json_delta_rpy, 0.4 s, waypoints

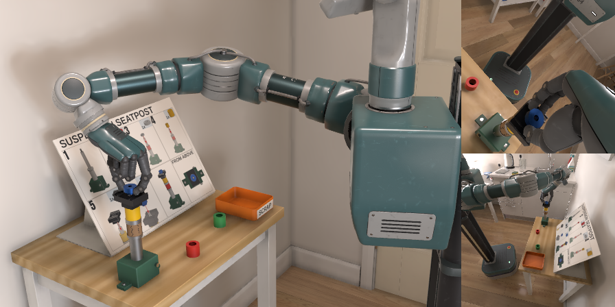R 554 -67 980, 1 0 -100, -99 12 -1, 22, tips 16 27 124, 24 64 125, 6 64 125, -10 43 56, -22 42 51. Base. Camera 136 979 1469, 18 -92 -36, -98 -18 -3

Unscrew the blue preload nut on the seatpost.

{"arm": {"position": {"x": 0.5, "y": -0.3, "z": -0.3}, "rotation": {"roll": -0.3, "pitch": 0.4, "yaw": 2.3}, "grip": 0.30, "thumb": {"thumb_x": 0.1, "thumb_y": -4.4, "thumb_z": 0.0}, "index": {"index_x": 0.2, "index_y": 4.1, "index_z": 0.1}, "middle": {"middle_x": 0.0, "middle_y": 4.7, "middle_z": -0.1}, "ring": {"ring_x": 0.0, "ring_y": -0.7, "ring_z": 0.0}, "little": {"little_x": 0.4, "little_y": 0.0, "little_z": 0.0}}, "base": {"forward": -0.1, "left": 0.2, "turn_left": 0.0}}
